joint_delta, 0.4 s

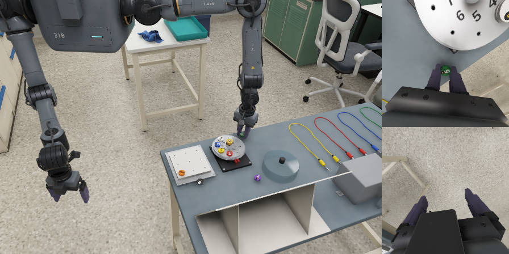R joints 15 -8 -32 79 11 -96 21, 463 -2 857, 0 0 -100, 0 -100 0, 94. L joints 12 101 -95 98 -8 2 -121, 66 632 842, 0 0 -100, -50 -86 0, 24. Torso joints 534. Base. Camera 1034 444 1717, -75 -4 -66, -6 100 1

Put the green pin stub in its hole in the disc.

L502558527567470491492476 B500500500
